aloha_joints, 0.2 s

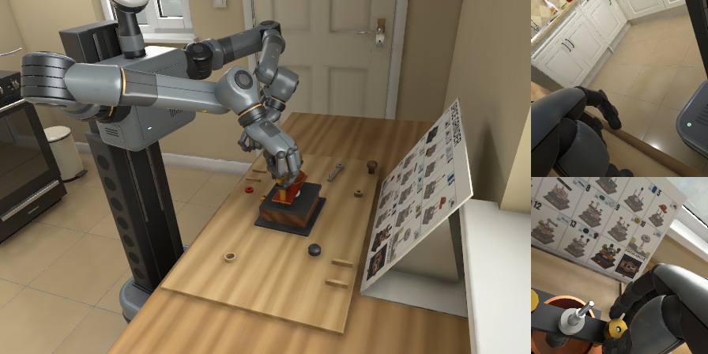R joints 111 68 -105 118 70 -64 89, 609 -130 152, 0 -1 -100, 98 -17 0, 21, tips 17 28 124, 25 65 125, 6 64 125, -13 40 66. L joints 65 86 -62 136 123 -59 -54, 379 120 51, 0 1 -100, 33 94 1, 30, tips 17 -15 108, 27 -78 109, 6 -44 74, -13 -40 66. Torso joints 584. Base. Camera 1003 -778 610, -48 71 -52, 85 53 -7
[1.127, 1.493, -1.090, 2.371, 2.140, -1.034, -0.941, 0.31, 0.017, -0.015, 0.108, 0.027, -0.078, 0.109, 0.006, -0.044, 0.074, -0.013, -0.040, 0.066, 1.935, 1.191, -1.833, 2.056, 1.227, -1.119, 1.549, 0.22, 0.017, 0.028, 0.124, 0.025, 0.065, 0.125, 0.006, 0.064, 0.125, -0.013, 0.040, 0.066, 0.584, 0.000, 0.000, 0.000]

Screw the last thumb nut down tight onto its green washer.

[1.127, 1.492, -1.090, 2.370, 2.140, -1.034, -0.941, 0.31, 0.017, -0.014, 0.108, 0.027, -0.078, 0.109, 0.006, -0.044, 0.075, -0.013, -0.040, 0.066, 1.935, 1.191, -1.833, 2.057, 1.227, -1.118, 1.549, 0.04, 0.018, 0.045, 0.118, 0.025, 0.056, 0.122, 0.006, 0.058, 0.122, -0.013, 0.040, 0.065, 0.584, 0.000, 0.000, 0.000]
